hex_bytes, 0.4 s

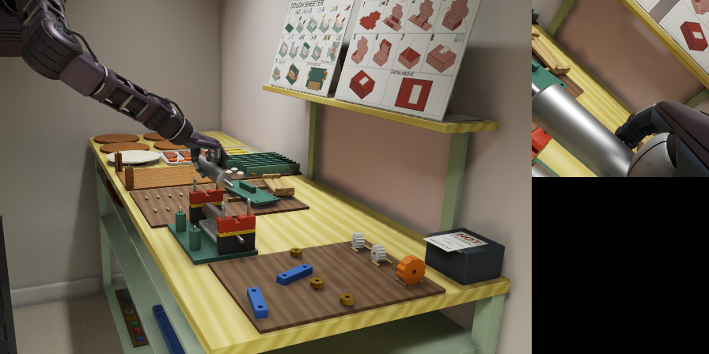R -124 314 1206, 22 97 11, 88 -24 40, 29, tips 13 17 104, 21 59 105, 6 59 105, -8 35 47, -18 35 43. Base. Camera 486, 1 26 97, 100 -3 0

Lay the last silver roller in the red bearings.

6997D3A7B7DF807809D13800800800800800800800800800800800800800800800800800800
